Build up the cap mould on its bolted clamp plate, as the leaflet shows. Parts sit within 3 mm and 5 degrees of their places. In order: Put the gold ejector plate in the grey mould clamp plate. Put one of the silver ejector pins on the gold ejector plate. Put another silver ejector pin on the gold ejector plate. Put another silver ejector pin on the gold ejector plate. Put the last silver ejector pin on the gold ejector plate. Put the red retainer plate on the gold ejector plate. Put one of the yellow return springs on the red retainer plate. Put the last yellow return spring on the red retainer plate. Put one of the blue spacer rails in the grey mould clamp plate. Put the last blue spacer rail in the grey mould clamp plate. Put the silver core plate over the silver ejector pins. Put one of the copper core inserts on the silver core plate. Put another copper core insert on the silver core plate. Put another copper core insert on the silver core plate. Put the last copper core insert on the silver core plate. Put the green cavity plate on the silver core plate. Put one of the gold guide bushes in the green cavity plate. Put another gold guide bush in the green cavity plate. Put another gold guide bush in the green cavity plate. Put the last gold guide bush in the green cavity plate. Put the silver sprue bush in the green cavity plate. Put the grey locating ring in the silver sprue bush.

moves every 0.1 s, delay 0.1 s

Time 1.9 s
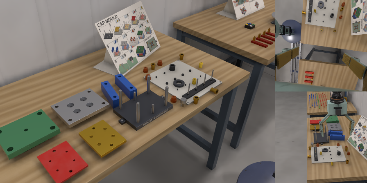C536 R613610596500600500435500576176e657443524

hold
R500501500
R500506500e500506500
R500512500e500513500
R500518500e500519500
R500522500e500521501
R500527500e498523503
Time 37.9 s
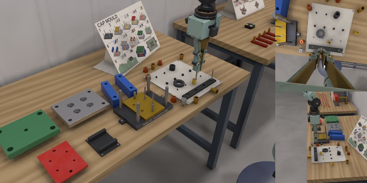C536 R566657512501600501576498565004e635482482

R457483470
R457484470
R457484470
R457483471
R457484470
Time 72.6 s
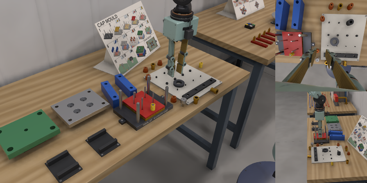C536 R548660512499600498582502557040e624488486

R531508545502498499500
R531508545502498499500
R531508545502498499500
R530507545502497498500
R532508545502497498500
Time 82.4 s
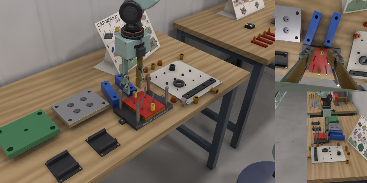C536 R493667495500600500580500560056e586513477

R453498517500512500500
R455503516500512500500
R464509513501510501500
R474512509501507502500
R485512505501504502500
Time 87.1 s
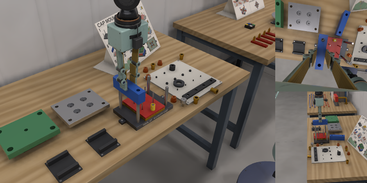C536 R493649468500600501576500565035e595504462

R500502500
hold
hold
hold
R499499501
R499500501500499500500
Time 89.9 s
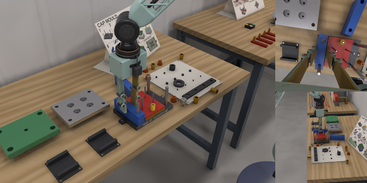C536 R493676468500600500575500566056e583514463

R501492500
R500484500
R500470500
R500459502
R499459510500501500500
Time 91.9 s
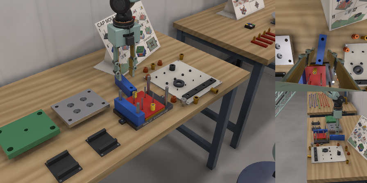C536 R488672519500600500586500551056e582521491

hold
hold
R500507500
R500514500
R499519500
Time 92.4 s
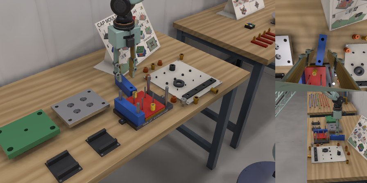C536 R488675520500600500586500551056e581522491

R499518500
R500514500
R501509500
hold
R500501500
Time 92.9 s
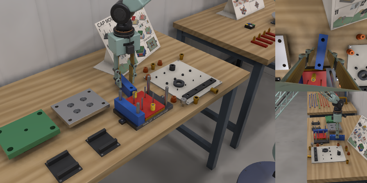C536 R488681520500600500586500551056e578525492

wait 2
R500500500500500500460
R500500500500500500460
R500500500500500500460
R500500500500500500460
R500500500500500500490
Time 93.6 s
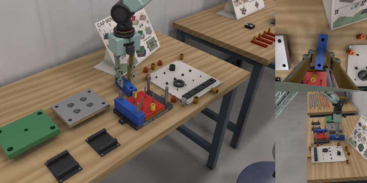C536 R488681520500600500586500551036e578525492

R500500500500500500490
R500496500500500500490
R500488500
R501473499
R501456499
R506445496500498500500
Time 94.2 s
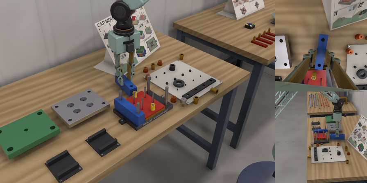C536 R488675519500600500586500551035e582521491

R513444491500496500500
R521451485500495500500
R530459480500495500500
R537467476500495499500
R542475472500495498500
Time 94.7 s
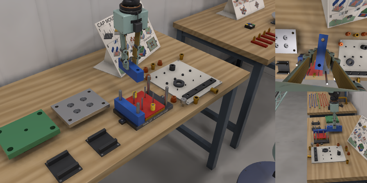C536 R499650512498600501582501557035e600503483

R544482471499495498500
R544488471499495498500
R540494474499495498500
R532504479
R521510487499498497500
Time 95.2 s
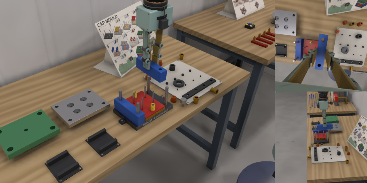C536 R520645497497600501576501565035e616490474

R510512494
R502509499
R499505500
R500500500
hold
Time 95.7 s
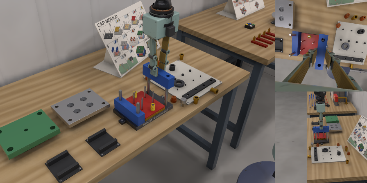C536 R524650495500600500576500565035e614491475

hold
R500498500
hold
R500499500
R500501500
R500503500
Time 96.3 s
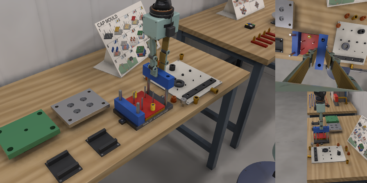C536 R524650495500600500576500565035e614491475

R500503500
R501505500
R501509500
R500515500
R499519500
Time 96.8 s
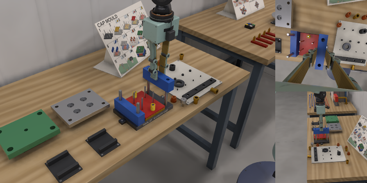C536 R524656495500600501576500565035e611493475

R500522500
R500523500
R500523500
R500522500
R500520500
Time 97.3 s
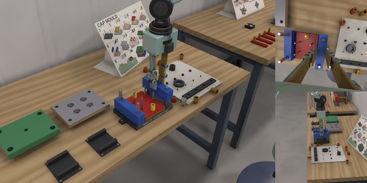C536 R524669495500600501576500565035e603499477

R500518500
R500513500
R500508500
R500502500
R500499500
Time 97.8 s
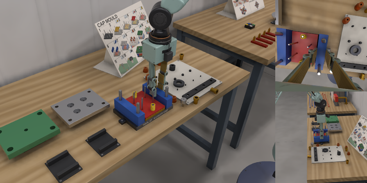C536 R524676495500600501576500565035e599502478

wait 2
R500500500500500500540
R500500500500500500540
R500499500500500500540
R500497500500500500540
R500491500500500500540
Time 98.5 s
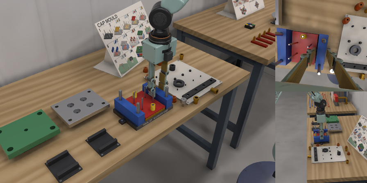C536 R524676495500600501576500565063e599502478

R500483500500500500540
R501470500500500500540
R499461499500501500540
R492461498500503500540
R482470496500505499540
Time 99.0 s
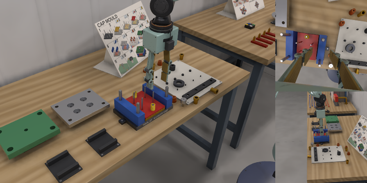C536 R523660495499600501577501564085e608495475

R472483495499510499540
R467492493499515499540
R465499493500517499540
R465502492500518500540
R466505493500519501534
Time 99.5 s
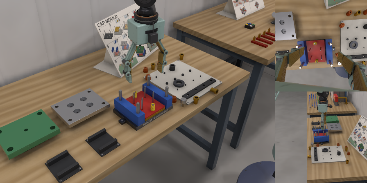C536 R507655491501600501591499542156e600501474

R467506493500518501500
R467506492500518502500
R467506493500518502500
R468506493500518502500
R467507494500518502500
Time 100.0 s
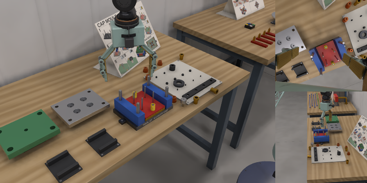C536 R488658488501600501600499505176e588511473

R467506493500518502500
R467505493500518502500
R468506493500517501500
R468506493500517501500
R467506493500518502500
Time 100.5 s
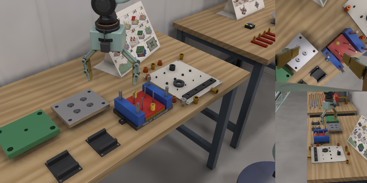C536 R472660485502600501597498475176e576523471

R467506493500518502500
R467506494500518502500
R468508494500517502500
R469509493500517502500
R468511493500518502500
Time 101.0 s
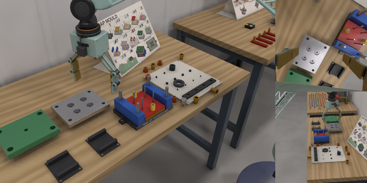C536 R455663482501600500583499445176e564538470

R468515493500518502500
R470519494500516502500
R475524495500512502500
R481526496500508502500
R489522498
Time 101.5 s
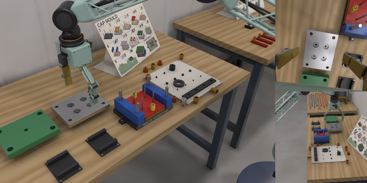C536 R441675478501600500565499424176e553556469

R496515500
R500508500
R500504500500500501500
hold
hold
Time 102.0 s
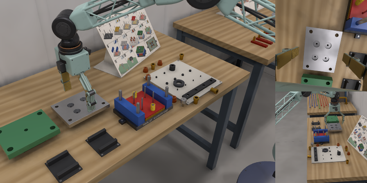C536 R440678479500600500565500424176e552558469

hold
hold
R501508500
R501516500
R501522500
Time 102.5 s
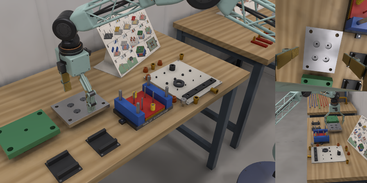C536 R440681479500600500565500424176e552559469

R500521500
R500516500
R500510500
R500503500
hold
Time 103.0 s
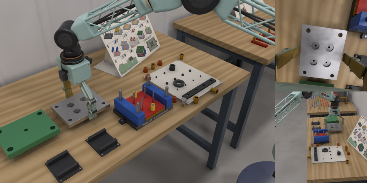C536 R440688479500600500565500424176e550562469

R500500500
R500500500
R500500500500500500460
R500500500500500500460
R500500500500500500460
R500500500500500500460
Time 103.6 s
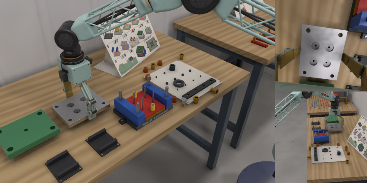C536 R440689479500600500565500424156e550562469

R499500500500500500490
R499500500500500500490
R500499500500500500490
R500492500
R500482500
R500463500
R502447500
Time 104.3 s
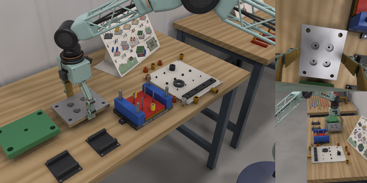C536 R440683479501600500565500424155e551559469

R511438501
R522443501
R536454502
R546467503
R553477503
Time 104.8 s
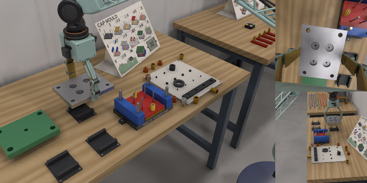C536 R451661479499600501565501424155e566534468

R554482503
R555487503
R556490503
R556492503
R556493503
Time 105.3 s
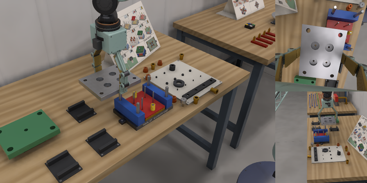C536 R480656480498600500565502424155e587511469

R555496503
R552499502
R542506502
R530511502
R515513501
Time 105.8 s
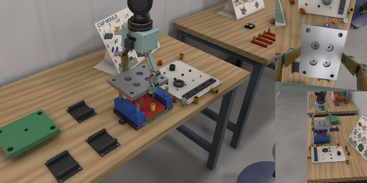C536 R506658481498600500565502424155e600500469

R506510500
R500505500
R499500500
R500497500
R500496500
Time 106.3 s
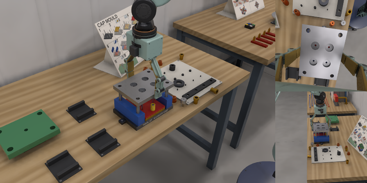C536 R509664481501600500565500424155e597502469

hold
hold
R501496500
R501497500
R501499500
R500500500
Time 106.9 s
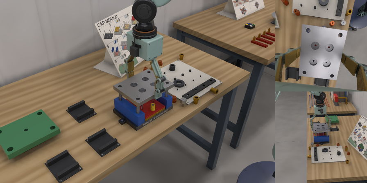C536 R509664481500600500565500424155e597502469

R500501500
R500502500
R500504500
R500507500
R500504500
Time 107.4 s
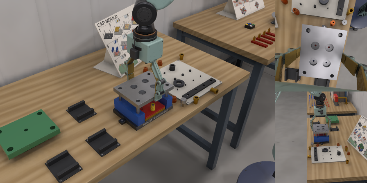C536 R509668482500600500565500424155e595504470

R500503500
R500503500
R500507500
R500511500
R500512500
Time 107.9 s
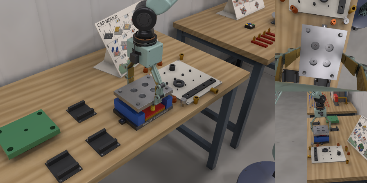C536 R509673482500600500565500424155e592506470

R500509500
R500503500
R500498500
hold
hold
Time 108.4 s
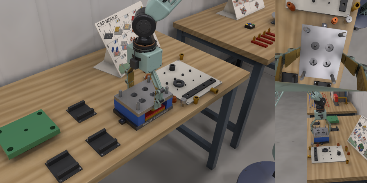C536 R509677481500600500565500424155e590508470

R500500500500500500510
hold
R500499500
R500497500500500500500
R501492500
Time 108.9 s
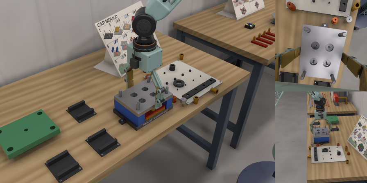C536 R509677482500600500565500424165e591508470

R501484501
R501473503
R501467508
R503469521
R504479535
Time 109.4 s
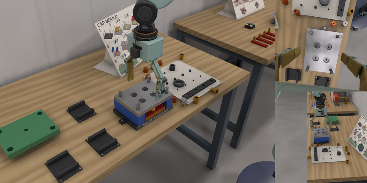C536 R509663486500600500565501424165e598502472

R505491547
R506499551
R507507553
R507510553
R506511553
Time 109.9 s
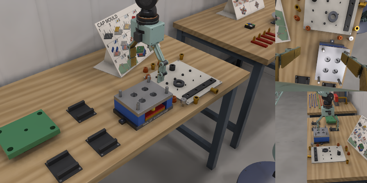C536 R513663512500600499565499424165e600503486

R506512553
R506515551
R506517547
R504519537
R503520526
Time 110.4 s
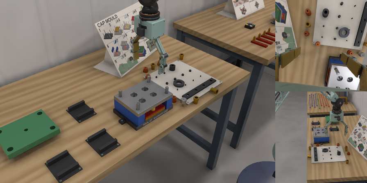C536 R516671537500600498565498424165e598510501

R502516514
R501512506
R500507502
R500504500
hold
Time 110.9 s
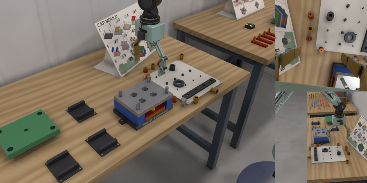C536 R517676541500600500565500424165e595512504

R500501500
hold
hold
R500506500500500500460
R500513500500500500460
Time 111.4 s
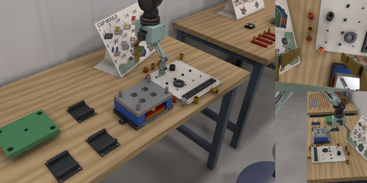C536 R517678541500600500565500424160e595513504

R500518500500500500460
R500517500500500500460
R500513500500500501460
R500508500500500501460
R501503499500500500460
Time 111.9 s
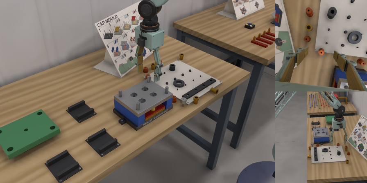C536 R517685541500600500565500424096e592516506

R500501500500500500460
R500500500500500500460
hold
hold
R500500500500500500460
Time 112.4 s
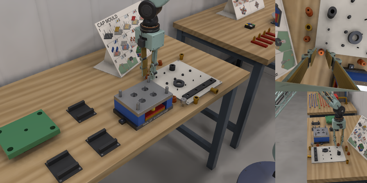C536 R517685541500600500565500424039e592517506

R500500500500500500460
R500500500500500500467
hold
R500499500
R500493500
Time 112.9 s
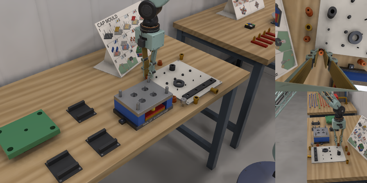C536 R517685541500600500565500424021e592517506

R500484499
R500470496
R499459492
R498455482
R496458472
